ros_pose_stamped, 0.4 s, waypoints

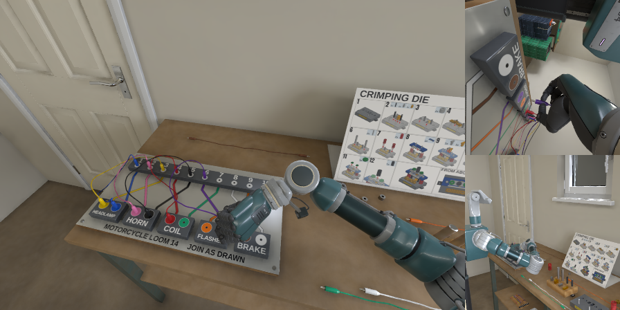R 356 112 936, 9 86 -50, -100 9 -1, 0, tips 16 35 106, 19 54 108, 6 45 62, -10 43 56, -22 42 51. Base. Camera 133 17 1391, 70 18 -69, 24 -97 0
pose: {position: {x: 0.3558, y: 0.1122, z: 0.9364}, orientation: {x: -0.585, y: 0.639, z: 0.334, w: 0.372}}
gripper: {position: 0.0000}
thumb: {thumb_x: 0.0158, thumb_y: 0.0349, thumb_z: 0.1061}
index: {index_x: 0.0187, index_y: 0.0542, index_z: 0.1081}
middle: {middle_x: 0.0062, middle_y: 0.0452, middle_z: 0.0622}
ring: {ring_x: -0.0101, ring_y: 0.0429, ring_z: 0.0558}
little: {little_x: -0.0218, little_y: 0.0417, little_z: 0.0510}
base: {forward: 0.0000, left: 0.0000, turn_left: 0.000}

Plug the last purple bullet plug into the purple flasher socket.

pose: {position: {x: 0.3573, y: 0.1146, z: 0.9224}, orientation: {x: -0.570, y: 0.652, z: 0.358, w: 0.348}}
thumb: {thumb_x: 0.0167, thumb_y: 0.0400, thumb_z: 0.1040}
index: {index_x: 0.0203, index_y: 0.0483, index_z: 0.1052}
middle: {middle_x: 0.0062, middle_y: 0.0442, middle_z: 0.0631}
ring: {ring_x: -0.0102, ring_y: 0.0432, ring_z: 0.0556}
little: {little_x: -0.0211, little_y: 0.0408, little_z: 0.0519}
base: {forward: 0.0000, left: 0.0006, turn_left: 0.000}
